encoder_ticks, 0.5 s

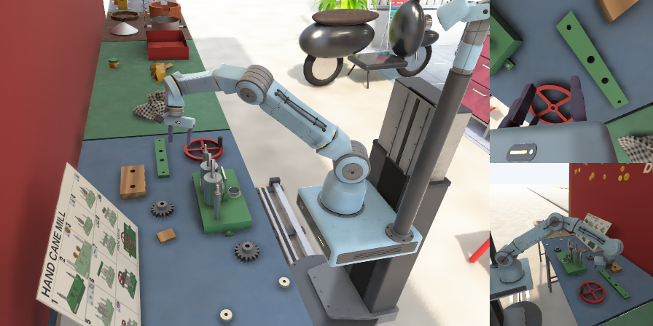R joints 21 51 -27 66 14 90 36, 620 -304 908, 15 29 -95, 90 -44 1, 58. Torso joints 436. Base. Camera 689 934 1650, -23 -79 -57, -97 24 5
2289,2627,1742,2794,2205,3076,2462,58,436,0,0,2048

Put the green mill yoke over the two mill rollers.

2289,2811,1739,2486,2028,3110,2328,58,436,0,0,2048
